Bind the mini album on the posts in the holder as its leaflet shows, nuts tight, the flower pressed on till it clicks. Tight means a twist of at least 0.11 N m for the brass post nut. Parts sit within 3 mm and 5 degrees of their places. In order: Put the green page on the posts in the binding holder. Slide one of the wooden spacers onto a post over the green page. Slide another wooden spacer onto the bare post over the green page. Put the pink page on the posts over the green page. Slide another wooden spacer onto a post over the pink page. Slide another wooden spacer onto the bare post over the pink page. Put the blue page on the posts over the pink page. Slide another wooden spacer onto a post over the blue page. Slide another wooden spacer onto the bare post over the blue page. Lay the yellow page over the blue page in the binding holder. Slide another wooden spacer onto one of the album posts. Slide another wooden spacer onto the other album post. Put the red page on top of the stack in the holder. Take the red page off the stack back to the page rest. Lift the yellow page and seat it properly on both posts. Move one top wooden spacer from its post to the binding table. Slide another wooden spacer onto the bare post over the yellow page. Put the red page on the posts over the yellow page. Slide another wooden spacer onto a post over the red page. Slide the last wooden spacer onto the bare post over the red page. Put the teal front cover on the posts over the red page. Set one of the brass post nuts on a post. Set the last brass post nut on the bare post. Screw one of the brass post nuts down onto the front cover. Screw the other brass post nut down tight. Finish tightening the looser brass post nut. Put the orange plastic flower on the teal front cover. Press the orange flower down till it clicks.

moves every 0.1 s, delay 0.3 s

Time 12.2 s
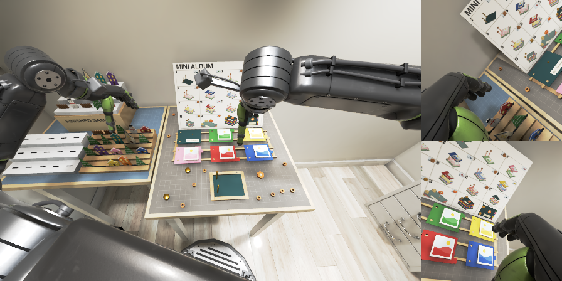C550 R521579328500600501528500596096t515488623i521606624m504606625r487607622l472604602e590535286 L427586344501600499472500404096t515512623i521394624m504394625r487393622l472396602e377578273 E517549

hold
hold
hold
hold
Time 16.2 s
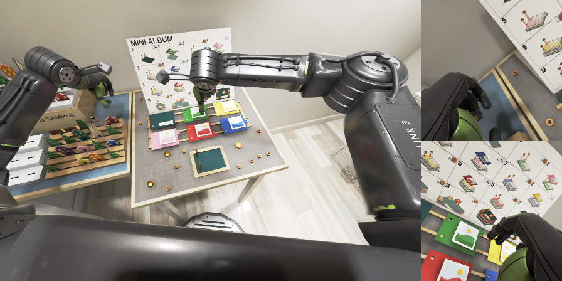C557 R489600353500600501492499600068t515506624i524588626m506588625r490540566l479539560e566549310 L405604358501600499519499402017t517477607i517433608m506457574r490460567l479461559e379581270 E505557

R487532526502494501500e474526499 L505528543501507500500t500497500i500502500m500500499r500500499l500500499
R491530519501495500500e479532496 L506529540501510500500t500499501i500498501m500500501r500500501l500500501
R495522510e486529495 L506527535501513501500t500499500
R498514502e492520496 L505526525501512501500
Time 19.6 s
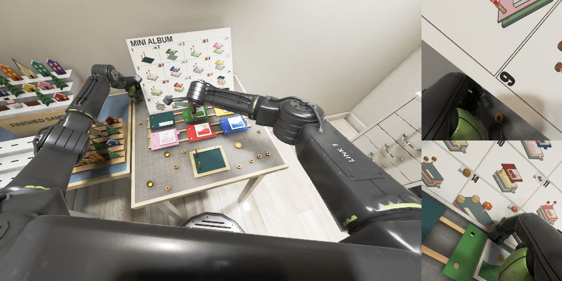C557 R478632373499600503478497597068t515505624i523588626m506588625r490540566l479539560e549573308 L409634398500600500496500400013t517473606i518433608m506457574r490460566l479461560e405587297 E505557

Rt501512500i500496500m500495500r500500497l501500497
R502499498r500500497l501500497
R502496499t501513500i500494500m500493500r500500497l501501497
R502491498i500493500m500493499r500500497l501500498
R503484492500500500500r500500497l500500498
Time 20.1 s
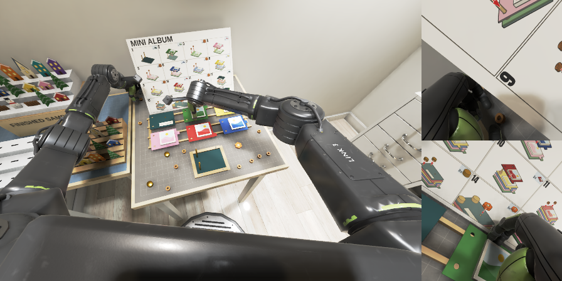C557 R478632373499600503478497597063t515508624i523586625m506586625r490540564l479539558e549573308 L409634398500600500496500400013t517473606i518433608m506457574r490460566l479461560e405587297 E505557

R507481484r500500497l500500498
R512482470500499500500
R517485457t501513499i499495500r500501497l500501498e534493500
R520488452499499500500e535493498
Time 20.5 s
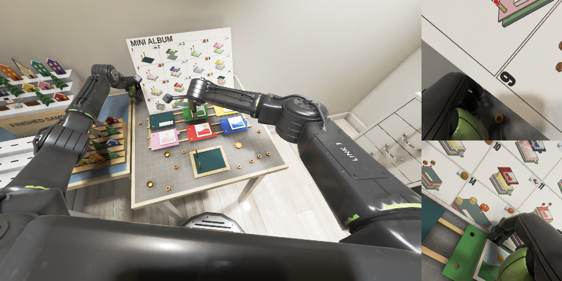C557 R478630373499600503478497597062t515509625i524585626m507585625r490540561l479540555e551571308 L409634397500600500496500400013t517473606i518433608m506457574r490460566l479461560e405587297 E505557

R520489451499499500500e531495496
R519488451499499500500r499501499l500501499e528496495
R518488451499498499500e524496495
R519489452e523498494
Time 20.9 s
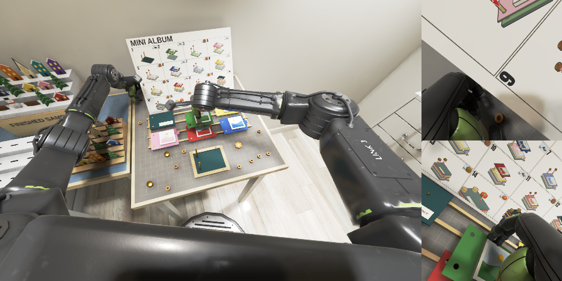C557 R484623358499600504477496597062t515509625i524585626m507585625r490540558l479540553e566568308 L409634397500600500496500400013t517473606i518433608m506457574r490460566l479461560e405587297 E505557

R519489452499499500500r500502499e521496494
R519490452499499500500
R518492455499499499500
R512499468499499499500
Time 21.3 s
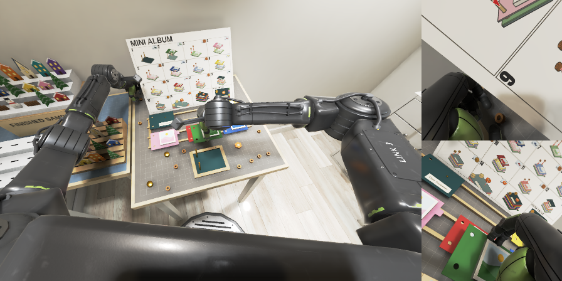C557 R493618335499600503475496597062t515509625i523585626m506585625r490541557l478541551e577567306 L409634398500600500496500400013t517473606i518433608m506457574r490460566l479461560e405587297 E505557

R507506482
R503506492
R501502497
hold
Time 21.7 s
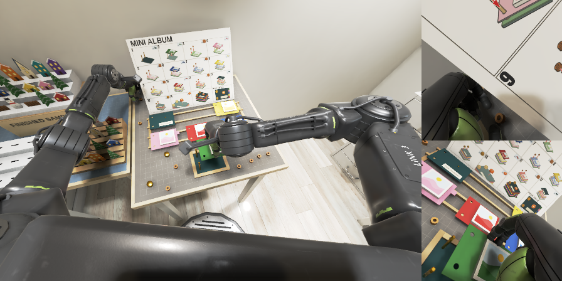C557 R500615318498600503473496596062t515509625i523585626m506585625r490543556l478541551e584567304 L408634398500600500496500400013t517473606i518433608m506457574r490460566l479461560e405587297 E505557

hold
R496499497
R490498496
R489499496
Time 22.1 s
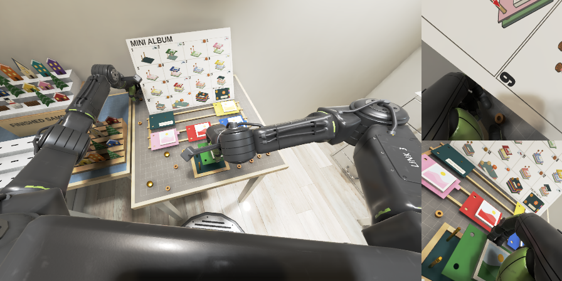C557 R501617315499600503473497596062t515509625i523585626m506585625r490543556l478541551e584568303 L409634398500600500496500400013t517473606i518433608m506457574r490460566l479461560e405587297 E505557

R490501497
R494501498
R498501498
hold
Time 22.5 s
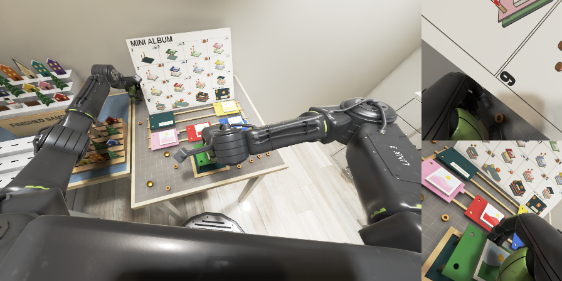C557 R497617314499600502473497596062t515509625i523585626m506585625r490543556l478541551e580569304 L409634398500600500496500400013t517473606i518433608m506457574r490460566l479461560e405587297 E505557

hold
hold
R500499499500501499500
hold
R500500499
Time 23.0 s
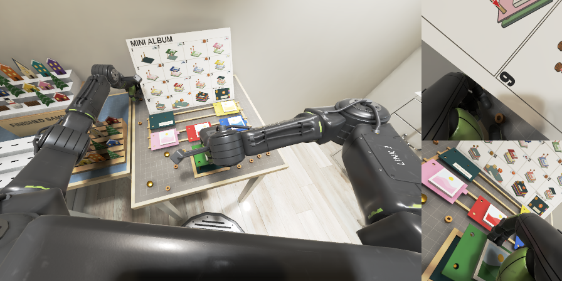C557 R496618314499600502473497596062t515509625i523585626m506585625r490543556l478541551e578570305 L409634398500600500496500400013t517473606i518433608m506457574r490460566l479461560e405587297 E505557

R501501499
R501502499
hold
R501500499
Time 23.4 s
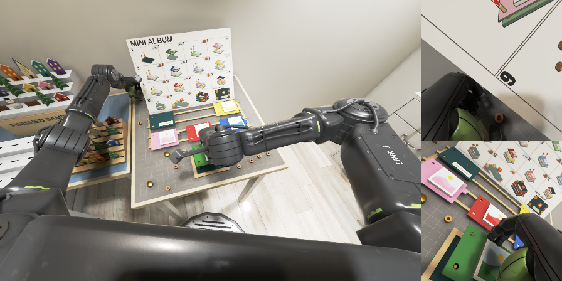C557 R496618314500600502474498597062t515509625i523585626m506585625r490543556l478541551e577570305 L409634398500600500496500400013t517473606i518433608m506457574r490460566l479461560e405587297 E505557

hold
hold
hold
R501508499e501501500
R500517499
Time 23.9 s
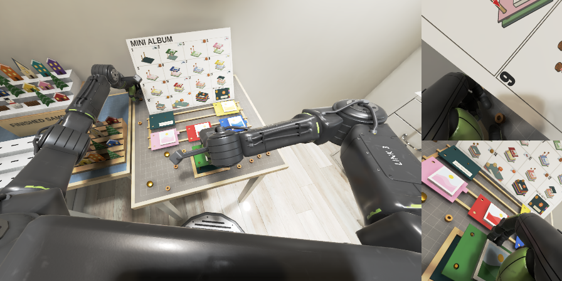C557 R496619314500600502474498597062t515509625i523585626m506585625r490543556l478541551e577570305 L409634398500600500496500400013t517473606i518433608m506457574r490460566l479461560e405587297 E505557

R500523499
R501525498500500501500
R501520499
R501512499
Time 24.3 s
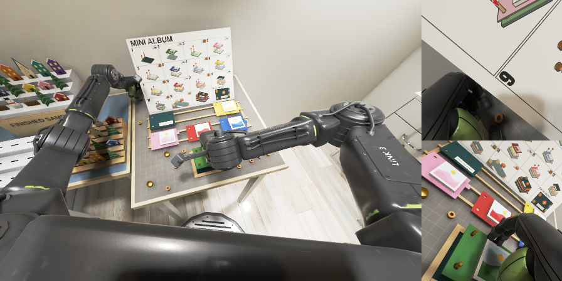C557 R495624314500600502474498597062t515509625i523585626m506585625r490543556l478541551e577571305 L409634398500600500496500400013t517473606i518433608m506457574r490460566l479461560e405587297 E505557

R501505499
hold
hold
hold
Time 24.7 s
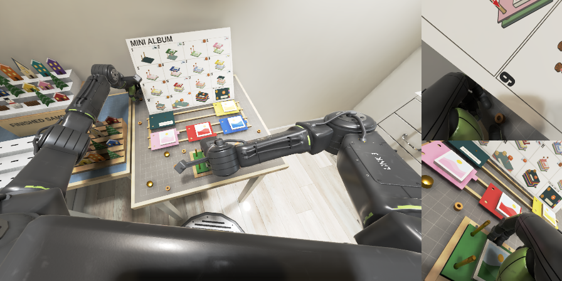C557 R495632314500600502474498597062t515509625i523585626m506585625r490543556l478541551e578577303 L409634398500600500496500400013t517473606i518433608m506457574r490460566l479461560e405587297 E505557

R501500499
R501500500
R501501500
R501501499
R501501499
R501501499t500509499i500496500m500496500
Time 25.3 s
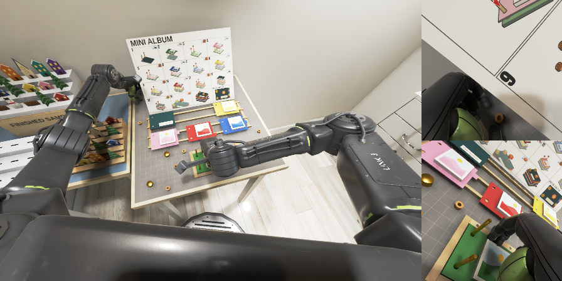C557 R496632314500600502474498597062t515509625i523585626m506585625r490543556l478541551e578577303 L409634398500600500496500400013t517473606i518433608m506457574r490460566l479461560e405587297 E505557

R501501499t500503500i500499500m500499500
Rt500499500i500501500m500501500
Rt500497500i500503500m500503500
Rt500495500i500505500m500505500
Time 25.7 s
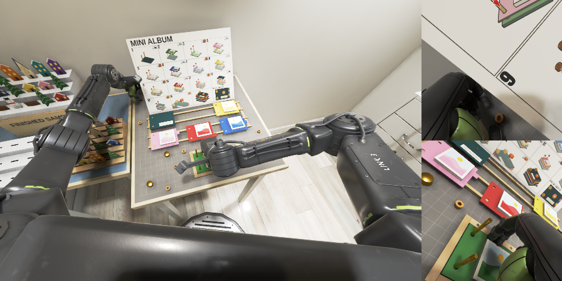C557 R496633314499600502474498597062t515508625i523585626m506585625r490543556l478541551e578578303 L409634398500600500496500400013t517473606i518433608m506457574r490460566l479461560e405587297 E505557

hold
Rt500495500
Rt500495500
R501499498t500495500
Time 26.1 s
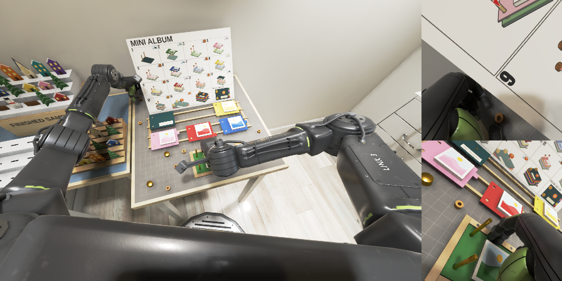C557 R496633314499600502474498597066t515507625i524588626m507588625r490543556l478541551e578578303 L409634398500600500496500400013t517473606i518433608m506457574r490460566l479461560e405587297 E505557

R501493498
R501485499m500501500r500500501l500500501e500488504
R501473500t500501500r500497503
R501465501500499500500i500501500r500497504l501498505
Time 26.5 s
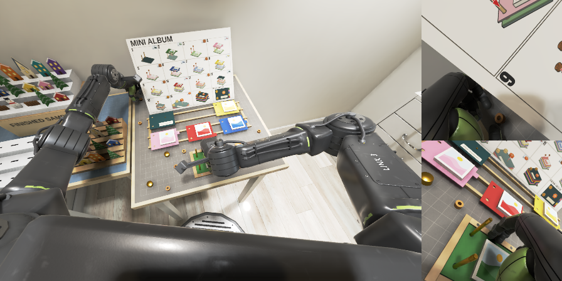C557 R496633314500600502474498597073t515503625i524590626m507591625r490543556l478541551e578578303 L409634398500600500496500400013t517473606i518433608m506457574r490460566l479461560e405587297 E505557

R503469511500496500500r500500505l500499503
R506477524500494500500r500500504l501498504
R508487536499491500500l501498503
R510494544499488500500r500500502l501499503e519485495
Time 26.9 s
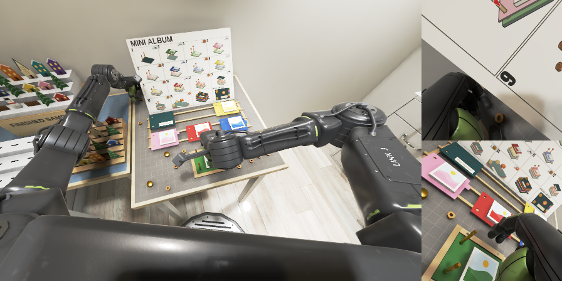C557 R496621315499600502472498596074t515502625i524591626m507591625r490540560l478540554e578571304 L409634398500600500496500400013t517473606i518433608m506457574r490460566l479461560e405587297 E505557

R511496547499487500500r500500502
R511496547500487500500r500500502
R510496545500487500500r500500502l500500501
R510496542500488500500
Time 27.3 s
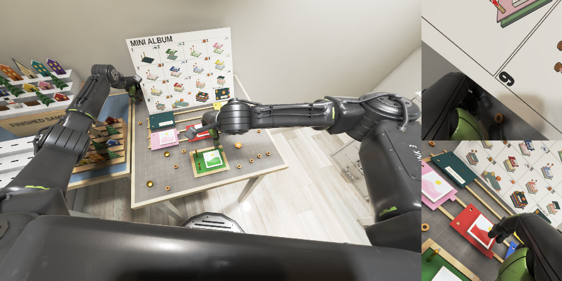C557 R499616332500600501458499591075t515502625i524591626m507591625r490541564l479538558e585564303 L409634398500600500496500400013t517473606i518433608m506457574r490460566l479461560e405587297 E505557

R508497532500492501500r500500501
R505498520500495501500e497495502
R503498508e498497501
R501498501501499500500e500499500
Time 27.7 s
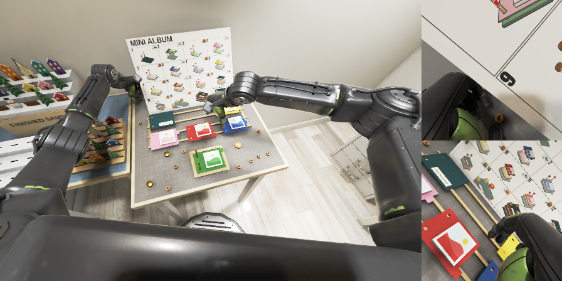C557 R503615352501600500442501582075t515502625i524591626m507591625r490541566l479539559e588561303 L408634398500600500496500400013t517473606i518433608m506457574r490460566l479461560e405587297 E505557

Re498501501
hold
R501499499 L501498499
L502504500
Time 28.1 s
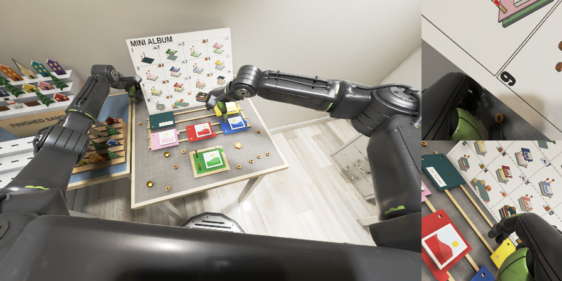C557 R503615355500600500439500579075t515502625i524591626m507591625r490541566l479539559e587559303 L408634397500600500496500400013t517473606i518433608m506457574r490460566l479461560e405587297 E505557

L502509500
L502510500
L501509499
L501508499
